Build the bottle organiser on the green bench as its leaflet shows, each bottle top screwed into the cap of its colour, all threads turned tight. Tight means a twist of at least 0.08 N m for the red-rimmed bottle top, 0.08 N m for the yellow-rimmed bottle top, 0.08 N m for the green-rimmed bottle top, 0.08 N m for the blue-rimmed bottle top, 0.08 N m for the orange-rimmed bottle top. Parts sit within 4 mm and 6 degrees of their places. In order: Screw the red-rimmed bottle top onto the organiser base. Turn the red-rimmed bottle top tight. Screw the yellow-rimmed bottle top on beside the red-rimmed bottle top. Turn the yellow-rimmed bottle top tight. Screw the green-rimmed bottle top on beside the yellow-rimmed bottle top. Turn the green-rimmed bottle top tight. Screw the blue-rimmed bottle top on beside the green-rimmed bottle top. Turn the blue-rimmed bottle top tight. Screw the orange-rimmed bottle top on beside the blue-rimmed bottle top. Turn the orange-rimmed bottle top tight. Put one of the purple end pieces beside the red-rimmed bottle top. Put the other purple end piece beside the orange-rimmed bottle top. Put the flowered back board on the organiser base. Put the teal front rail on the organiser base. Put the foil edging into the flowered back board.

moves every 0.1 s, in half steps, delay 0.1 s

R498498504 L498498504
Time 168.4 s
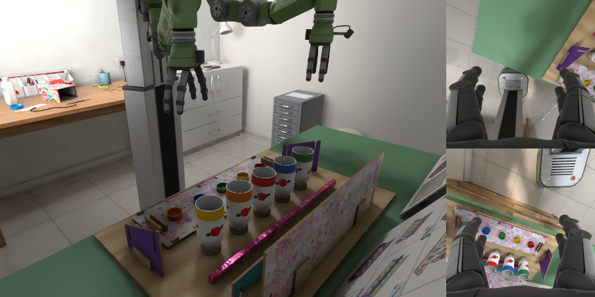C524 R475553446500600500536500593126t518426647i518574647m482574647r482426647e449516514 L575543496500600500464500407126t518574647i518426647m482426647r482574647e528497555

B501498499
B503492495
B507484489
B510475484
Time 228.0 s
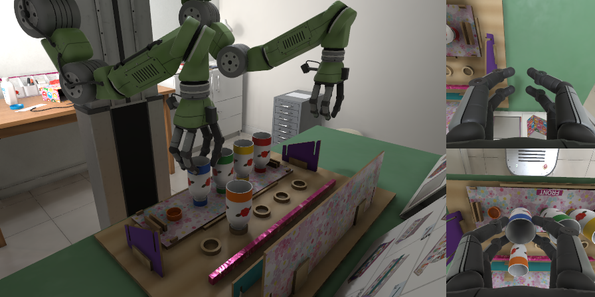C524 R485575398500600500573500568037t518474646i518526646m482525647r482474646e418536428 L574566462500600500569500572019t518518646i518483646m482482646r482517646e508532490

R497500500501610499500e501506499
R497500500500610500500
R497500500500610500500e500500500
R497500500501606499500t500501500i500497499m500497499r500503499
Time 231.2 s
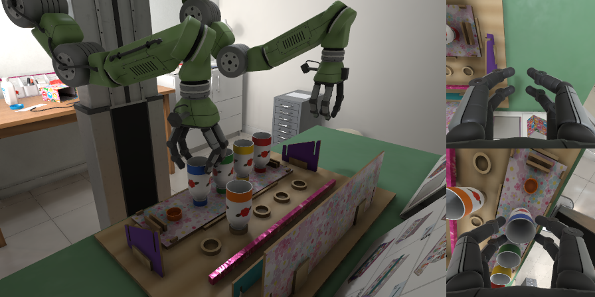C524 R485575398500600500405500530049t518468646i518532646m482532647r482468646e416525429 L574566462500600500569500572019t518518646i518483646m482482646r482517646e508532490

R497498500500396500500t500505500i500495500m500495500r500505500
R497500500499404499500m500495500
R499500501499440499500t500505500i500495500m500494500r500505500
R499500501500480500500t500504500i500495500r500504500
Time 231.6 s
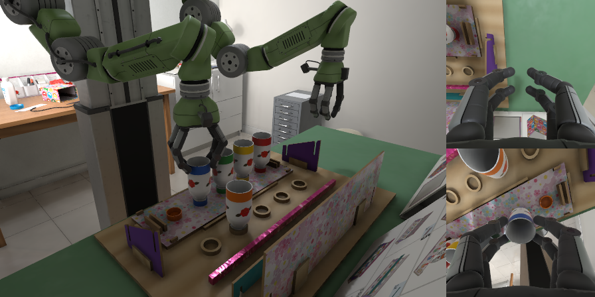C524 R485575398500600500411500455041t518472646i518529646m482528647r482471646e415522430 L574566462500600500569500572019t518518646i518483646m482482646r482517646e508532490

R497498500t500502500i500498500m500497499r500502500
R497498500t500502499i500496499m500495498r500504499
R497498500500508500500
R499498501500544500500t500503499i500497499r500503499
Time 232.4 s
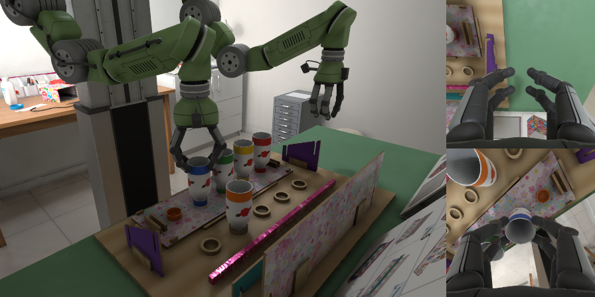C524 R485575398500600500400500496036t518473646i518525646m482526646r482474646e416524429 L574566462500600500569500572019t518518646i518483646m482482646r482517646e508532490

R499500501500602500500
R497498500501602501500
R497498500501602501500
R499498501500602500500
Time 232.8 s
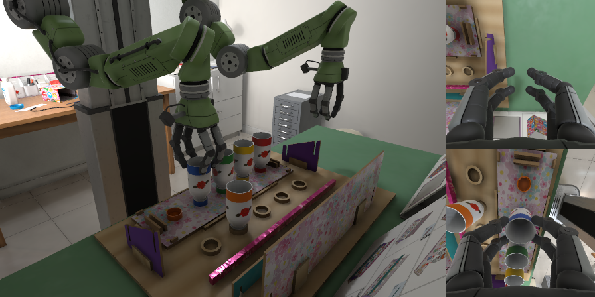C524 R485575398500600500426500567036t518473646i518525646m482526646r482474646e416527429 L574566462500600500569500572019t518518646i518483646m482482646r482517646e508532490

R497498500500602500500
R497500500501602499500
R497500500500602500500
R497498500501600501500
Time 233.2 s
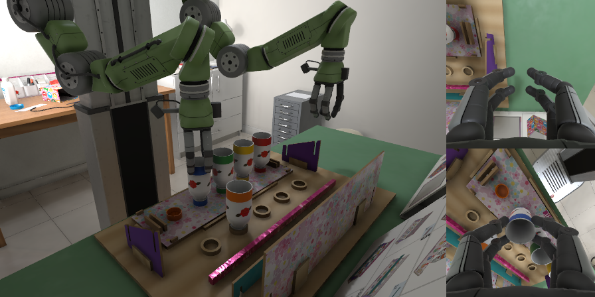C524 R485575398501600500494500600036t518474646i518526646m482526646r482474646e416531429 L574566462500600500569500572019t518518646i518483646m482482646r482517646e508532490

R497498500501600499500
R497498500501602499500
R497498500500602500500
R499500501500602500500
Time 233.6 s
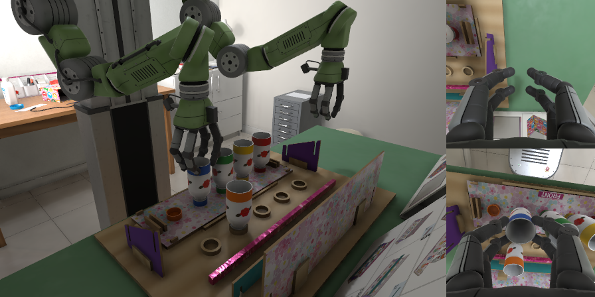C524 R485575398501600500566500575036t518474646i518526646m482526646r482474646e417534429 L574566462500600500569500572019t518518646i518483646m482482646r482517646e508532490

R499500501501602499500
R497498500501602499500
R497498500501602501500
R497498500501602501500
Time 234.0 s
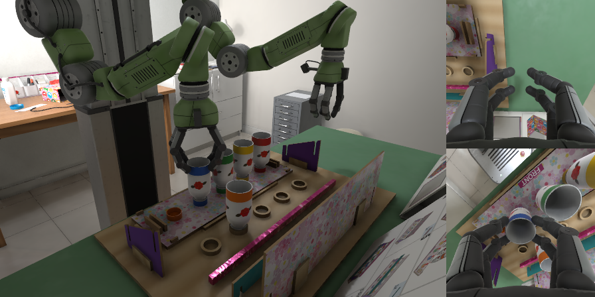C524 R485575398501600500600499508036t518474646i518526646m482526646r482474646e418536428 L574566462500600500569500572019t518518646i518483646m482482646r482517646e508532490

R497500500501600499500t500502500i500498500m500496500r500501500
R497500500501592499500t500501500i500499500m500499500
R497500500500580500500t500499500i500501500m500502500r500500499
R497500500500560500500t500499500m500502500r500499500
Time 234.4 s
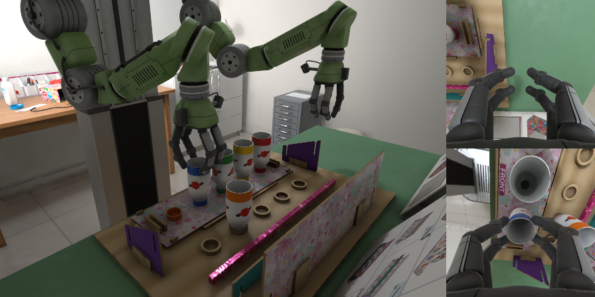C524 R485575398501600500579500438037t518473647i518526646m482526647r482474646e419539428 L574566462500600500569500572019t518518646i518483646m482482646r482517646e508532490

R499498501500542500500t500498500i500502500m500502500r500498500
R499498501500528500500t500497500i500502500m500503500r500497500
R499498501500518500500t500496500i500504500m500504500r500496500
R497498500
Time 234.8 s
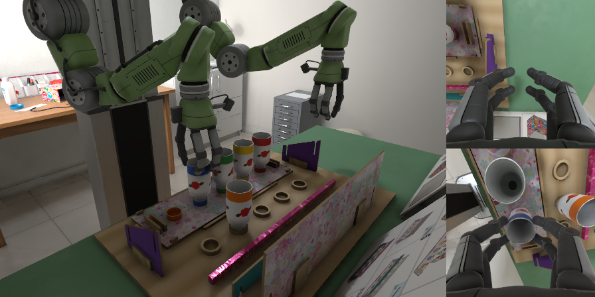C524 R485575398500600500552500415041t518471647i518528646m482529646r482472646e419540428 L574566462500600500569500572019t518518646i518483646m482482646r482517646e508532490

Ri500503500
Rr500498501
Rm500501500
R499494501t500499500i500501500m500501500
R501476499500492500500i500501500
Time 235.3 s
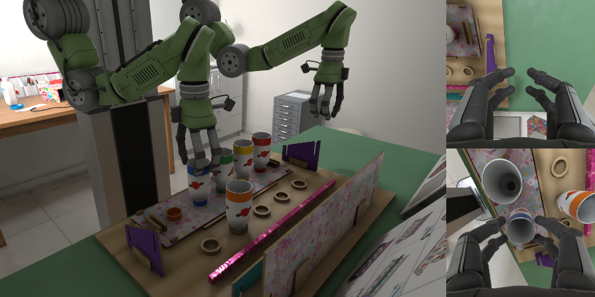C524 R485575398500600500549500413048t518468647i518532646m482532646r482468647e419540428 L574566462500600500569500572019t518518646i518483646m482482646r482517646e508532490

R503458494500480500500m500501500
R511466486500448500500e513450493
R520484478500414500500e517448489
R527494471499398499500e523460486
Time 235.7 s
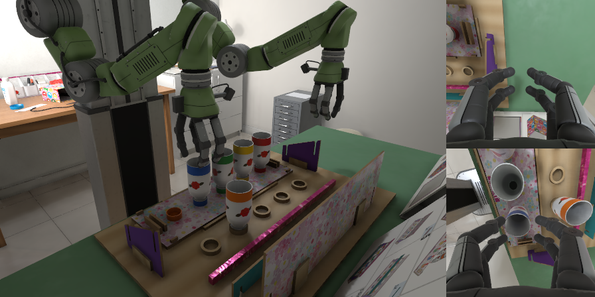C524 R487569396500600500565500424049t518467647i518532646m482533646r482467647e421533427 L574566462500600500569500572019t518518646i518483646m482482646r482517646e508531490

R529498469499396499500
R529498469499396499500
R527500471499394499500
R527500471499394499500
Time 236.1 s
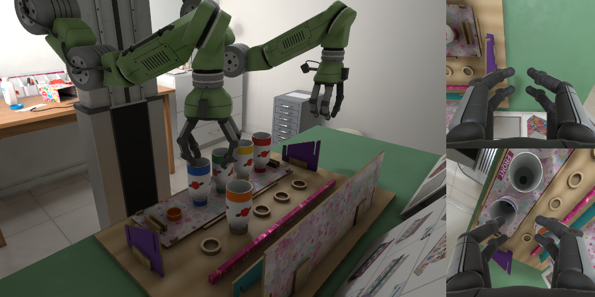C524 R493569390500600500600500493049t518467647i518533646m482533646r482467647e427526423 L574566462500600500569500572019t518518646i518483646m482482646r482517646e508531490

R526500472499394499500
R526498472499394499500
R527498471500396500500
R527500471500394500500
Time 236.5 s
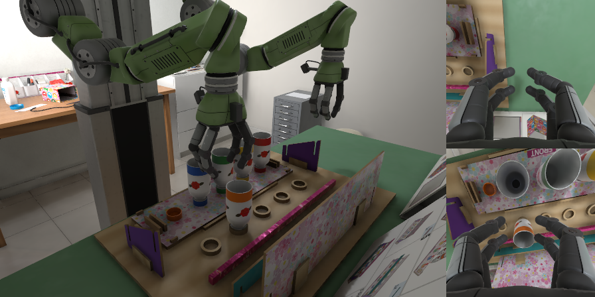C524 R500569383500600500574500567049t518467647i518533646m482533646r482467647e433522419 L574566462500600500569500572019t518518646i518483646m482482646r482517646e508531490

R526504472499396499500
R521512476499402499500
R513522485499414499500
R504518493499446499500
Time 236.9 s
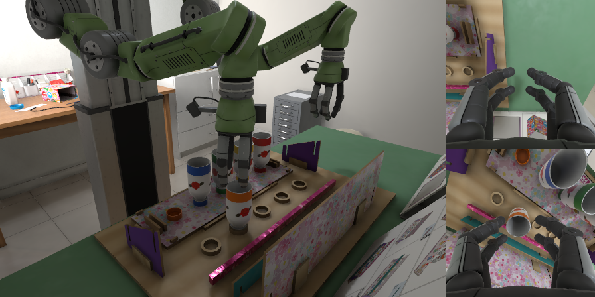C524 R506571377500600500505500600049t518467647i518533646m482533646r482467647e440518415 L574566462500600500569500572019t518518646i518483646m482482646r482517646e508531490

hold
R496500501499498499500
R497498500
R499500501
